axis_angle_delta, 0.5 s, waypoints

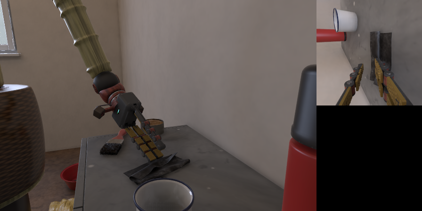R 163 -579 49, -29 -79 -55, 18 51 -84, 30. Camera -284 -832 272, 86 46 -21, 47 -88 -3

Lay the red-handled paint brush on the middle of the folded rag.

position: 1.7 3.9 1.7; rotation: 0.90 0.19 0.38 4.7
